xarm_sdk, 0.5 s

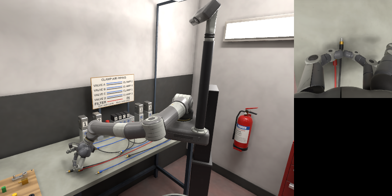R 646 388 27, 42 30 -86, 73 -67 12, 0, tips 0 -10 158, 30 125 157, 0 10 161, -30 124 157. Base. Camera -36 1106 720, 29 -92 -27, -95 -30 2
arm.set_servo_cartesian([646.2, 388.2, 27.4, 172.0, -29.8, 51.3])
arm.set_gripper_position(0)
arm.move_thumb(0.0, -10.1, 158.1)
arm.move_index(30.3, 124.6, 156.9)
arm.move_middle(0.0, 10.1, 161.3)
arm.move_ring(-30.3, 124.0, 157.2)
base.move(0.0, 0.0, 0.0)

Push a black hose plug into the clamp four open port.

arm.set_servo_cartesian([646.3, 388.6, 54.2, 171.9, -29.8, 51.4])
arm.move_thumb(0.0, 5.7, 147.3)
arm.move_index(30.3, 117.7, 162.9)
arm.move_middle(0.0, -15.8, 142.6)
arm.move_ring(-30.3, 118.0, 162.2)
